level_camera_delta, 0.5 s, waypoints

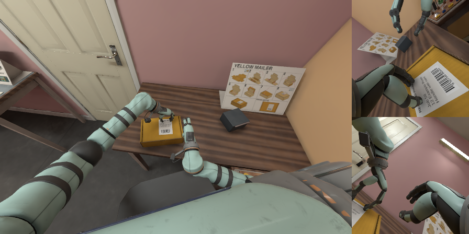R 48 492 305, -10 58 81, 6 -81 59, 30, tips 13 18 104, 18 61 105, 3 60 105. L -46 568 381, 0 100 0, -97 0 -25, 34, tips 11 -13 104, 18 -60 105, 3 -59 105. Base. Head -14 52. Camera 1454, 1 81 58, 100 -1 0

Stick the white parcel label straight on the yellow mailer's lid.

R508496501501501500501t500500500i500500500m500500500 L502501466500500500496t502496500i500499500m500500500 B500500500
